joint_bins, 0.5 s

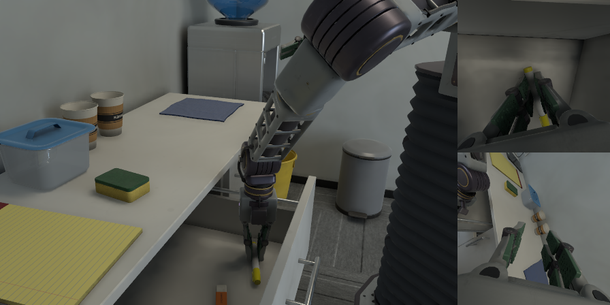R joints 90 2 -101 104 -163 25 -149, 395 366 956, 21 92 -32, 74 6 67, 44. L joints 95 111 -145 113 62 -46 -11, 210 558 558, 0 1 -100, -43 -90 -1, 14. Torso joints 242. Camera -485 978 1122, 83 -41 -37, -44 -90 2

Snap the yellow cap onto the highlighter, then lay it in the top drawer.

128 128 128 128 128 128 128 99 128 127 127 128 128 129 129 0 128
